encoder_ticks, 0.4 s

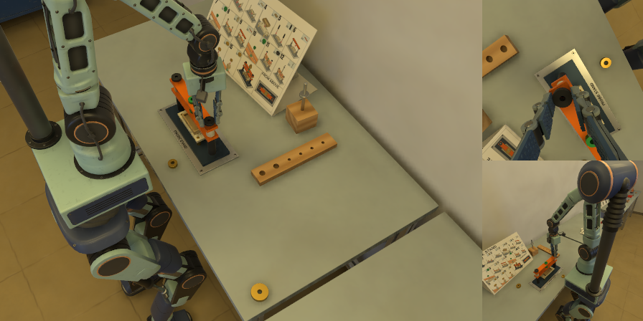R joints 16 2 16 141 -1 38 -72, 316 -3 173, 0 0 -100, -95 30 0, 29. Torso joints 375. Base. Camera -43 -794 1168, 29 51 -81, 86 -51 -1
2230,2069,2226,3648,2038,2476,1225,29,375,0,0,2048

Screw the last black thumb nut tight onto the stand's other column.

2204,2071,2203,3650,2035,2471,1838,20,375,0,0,2048
